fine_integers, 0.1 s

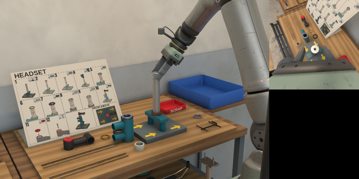R 585 -28 259, 29 52 -80, 91 -42 6, 62. Camera -396 664 581, 82 -49 -30, -52 -85 -3
58486,-2781,25943,-22856,-15000,-8056,6248

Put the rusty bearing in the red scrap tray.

58552,-2819,20305,-22689,-13479,-9294,6249
